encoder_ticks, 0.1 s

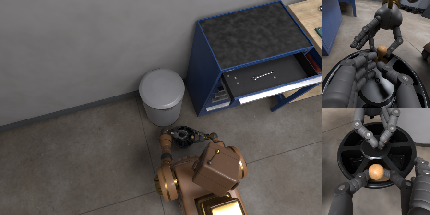R joints -16 11 90 61 -62 4, 391 -153 147, 30 67 -68, 91 -41 0, 19, tips 0 -19 144, 23 84 142, 0 18 146, -23 85 142. L joints 23 -10 33 -124 85 149, 431 -86 165, -29 -88 -37, -95 30 5, 0, tips 0 10 145, 23 -8 147, 0 -8 146, -23 -7 146. Torso joints 264. Camera 101 205 1975, 36 -7 -93, -27 -96 -3
1863,2172,3072,2741,1348,2094,19,0,-19,144,23,84,142,0,18,146,-23,85,142,2310,1932,2420,642,3011,3747,0,0,10,145,23,-8,147,0,-8,146,-23,-7,146,264

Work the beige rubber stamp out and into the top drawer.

1852,2191,3097,2759,1345,2106,4,0,11,129,23,81,143,0,-26,118,-23,83,143,2312,1935,2401,635,3001,3741,0,0,10,145,23,-8,147,0,-8,147,-23,-11,149,264
